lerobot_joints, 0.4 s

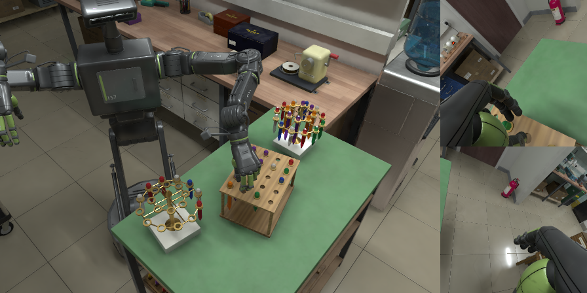R joints 129 68 -82 114 -85 98 -134, 397 -298 414, -1 1 -100, 100 0 -1, 96, tips 15 -12 123, 21 106 124, 4 106 125, -13 107 122, -28 104 102. L joints 112 55 -113 89 75 -58 49, 595 336 210, 0 0 -100, -99 -16 0, 23, tips 15 -28 124, 24 -65 125, 6 -66 125, -10 -40 66, -21 -39 60. Torso joints 460. Base. Camera 1297 84 1067, -71 18 -68, 25 97 0
{"right_j1.pos": 128.8, "right_j2.pos": 68.3, "right_j3.pos": -82.4, "right_j4.pos": 113.6, "right_j5.pos": -85.3, "right_j6.pos": 98.3, "right_j7.pos": -134.1, "right_grip.pos": 100, "right_thumb_x.pos": 15.0, "right_thumb_y.pos": -12.0, "right_thumb_z.pos": 123.1, "right_index_x.pos": 21.1, "right_index_y.pos": 105.7, "right_index_z.pos": 124.2, "right_middle_x.pos": 3.9, "right_middle_y.pos": 106.3, "right_middle_z.pos": 125.3, "right_ring_x.pos": -12.5, "right_ring_y.pos": 106.7, "right_ring_z.pos": 121.6, "right_little_x.pos": -28.2, "right_little_y.pos": 104.4, "right_little_z.pos": 102.2, "left_j1.pos": 111.9, "left_j2.pos": 55.2, "left_j3.pos": -112.9, "left_j4.pos": 89.2, "left_j5.pos": 75.1, "left_j6.pos": -58.4, "left_j7.pos": 49.4, "left_grip.pos": 24, "left_thumb_x.pos": 15.2, "left_thumb_y.pos": -27.9, "left_thumb_z.pos": 124.2, "left_index_x.pos": 23.8, "left_index_y.pos": -65.5, "left_index_z.pos": 125.4, "left_middle_x.pos": 6.0, "left_middle_y.pos": -65.8, "left_middle_z.pos": 125.3, "left_ring_x.pos": -9.7, "left_ring_y.pos": -40.3, "left_ring_z.pos": 66.2, "left_little_x.pos": -21.4, "left_little_y.pos": -38.9, "left_little_z.pos": 59.5, "t1.pos": 460.3, "forward.pos": 0.0, "left.pos": 0.0, "turn_left.pos": 0.0}

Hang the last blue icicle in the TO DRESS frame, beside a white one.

{"right_j1.pos": 128.8, "right_j2.pos": 68.3, "right_j3.pos": -82.4, "right_j4.pos": 113.4, "right_j5.pos": -85.3, "right_j6.pos": 98.3, "right_j7.pos": -134.2, "right_grip.pos": 100, "right_thumb_x.pos": 14.9, "right_thumb_y.pos": -12.0, "right_thumb_z.pos": 123.1, "right_index_x.pos": 21.1, "right_index_y.pos": 105.6, "right_index_z.pos": 124.3, "right_middle_x.pos": 3.9, "right_middle_y.pos": 106.3, "right_middle_z.pos": 125.3, "right_ring_x.pos": -12.6, "right_ring_y.pos": 106.7, "right_ring_z.pos": 121.6, "right_little_x.pos": -28.2, "right_little_y.pos": 104.3, "right_little_z.pos": 102.2, "left_j1.pos": 111.9, "left_j2.pos": 63.6, "left_j3.pos": -113.3, "left_j4.pos": 82.2, "left_j5.pos": 79.6, "left_j6.pos": -55.9, "left_j7.pos": 35.8, "left_grip.pos": 24, "left_thumb_x.pos": 15.3, "left_thumb_y.pos": -27.8, "left_thumb_z.pos": 124.2, "left_index_x.pos": 23.9, "left_index_y.pos": -65.6, "left_index_z.pos": 125.6, "left_middle_x.pos": 6.0, "left_middle_y.pos": -66.5, "left_middle_z.pos": 124.9, "left_ring_x.pos": -9.7, "left_ring_y.pos": -40.4, "left_ring_z.pos": 66.2, "left_little_x.pos": -20.8, "left_little_y.pos": -39.5, "left_little_z.pos": 58.8, "t1.pos": 460.0, "forward.pos": 0.1, "left.pos": 0.0, "turn_left.pos": 0.0}
